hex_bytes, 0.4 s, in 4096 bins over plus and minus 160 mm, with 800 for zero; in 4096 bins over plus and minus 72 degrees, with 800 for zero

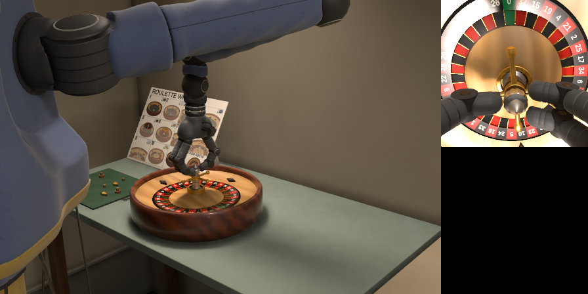R -89 584 1555, -3 100 -2, -80 -3 -60, 24, tips 0 -24 158, 15 23 160, -15 23 160. Base. Camera 716, -1 31 95, 100 3 0

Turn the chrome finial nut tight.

7F08097F97FE82B364D66800800800800800800800800800800800800
